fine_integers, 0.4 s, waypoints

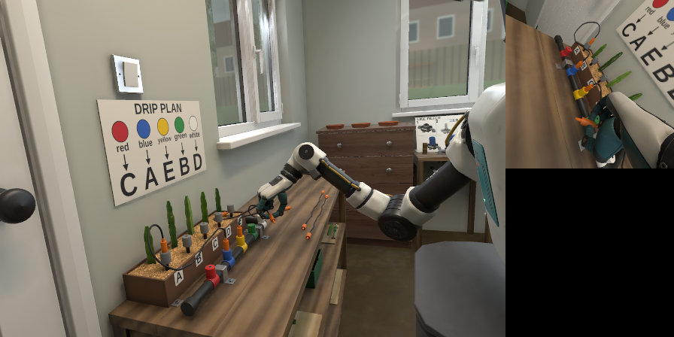R 594 -290 83, 18 0 -98, 65 75 12, 0, tips 18 36 106, 18 57 108, 7 45 63, -10 43 56, -22 42 51. Base. Camera 198 504 409, 48 -86 -18, -88 -47 -8
59378,-29018,8263,10496,27777,912,23,1768,3573,10626,1846,5708,10776,653,4485,6264,-1013,4321,5583,-2205,4235,5073,0,0,0

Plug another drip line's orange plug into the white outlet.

62847,-32535,10995,7300,24200,-728,0,2095,6159,8717,2457,3171,8921,655,4487,6255,-1026,4345,5570,-2168,4235,5063,-4,20,1
